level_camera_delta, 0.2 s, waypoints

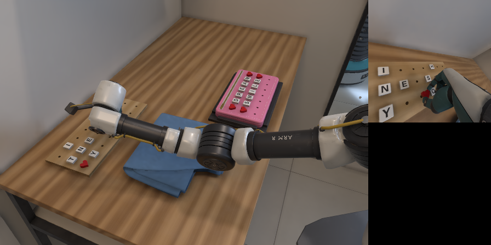R -245 661 743, 0 100 1, -36 -1 93, 9, tips 15 29 124, 15 63 125, 7 44 69, -10 40 61, -21 40 55. Base. Camera 710, 0 65 76, 100 0 0

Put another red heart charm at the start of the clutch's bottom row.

R507473506500494500491t500508498i501492498m500500497r500500497l500500498 B500500500
